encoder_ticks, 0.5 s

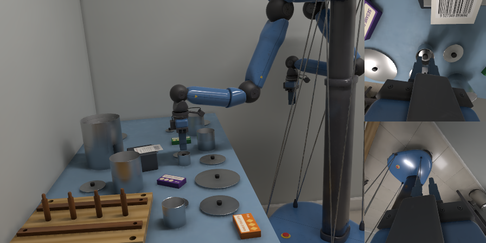R joints -3 -40 141 0 -101 0, 193 -210 97, 0 0 -100, 5 -100 0, 21. L joints 57 20 83 0 -103 -15, 335 616 81, 0 0 -100, 67 -74 0, 19. Torso joints 733. Base. Camera -558 1699 574, 61 -75 -27, -78 -62 -8
2019,1590,3654,2049,901,2043,21,2701,2272,2996,2046,877,1873,19,733,0,0,2048

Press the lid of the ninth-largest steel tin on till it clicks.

2021,1590,3654,2049,901,2041,21,2685,2266,3011,2050,873,1891,32,733,0,0,2048
